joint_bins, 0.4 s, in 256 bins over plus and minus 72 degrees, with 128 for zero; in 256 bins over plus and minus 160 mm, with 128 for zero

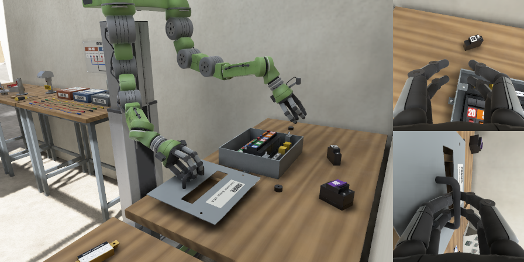R joints 36 -15 40 64 68 -47 -52, 610 -410 73, 92 0 -39, 39 0 92, 0, tips 19 -7 146, 18 1 143, -18 4 144, -18 -5 145. L joints -14 26 41 32 6 -77 138, 770 92 151, 60 11 -79, 18 -98 0, 36, tips 19 26 147, 18 -26 147, -18 -27 146, -18 27 146. Torso joints 810. Base. Camera 1090 -1061 485, -56 76 -32, 81 58 -4

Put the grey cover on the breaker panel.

128 125 134 131 124 124 136 0 128 128 128 128 128 128 128 128 128 128 128 128 128 128 128 128 128 128 128 73 128 128 128 128 128 128 128 128 128 128 128 128 128 128 128 128
